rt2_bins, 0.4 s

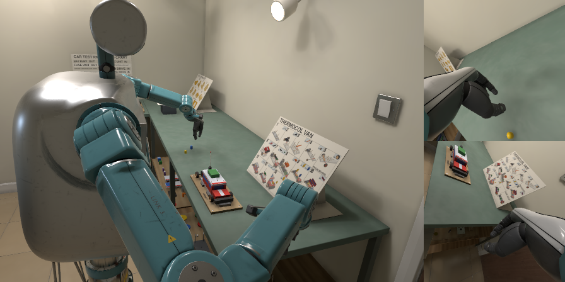R 447 -273 113, 0 0 -100, 69 72 0, 8, tips 16 30 124, 15 63 125, 7 44 75. L 459 631 92, 0 0 -100, -67 -74 0, 16, tips 15 -25 124, 15 -68 126, 6 -44 74. Base. Camera 76 -756 600, 30 89 -35, 95 -30 4

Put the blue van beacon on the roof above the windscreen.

0 128 128 128 128 128 128 234 128 128 128 128 128 128 128 128 128 111 161 107 129 128 148 213 128 128 128 128 128 128 128 128 128 128 128 128
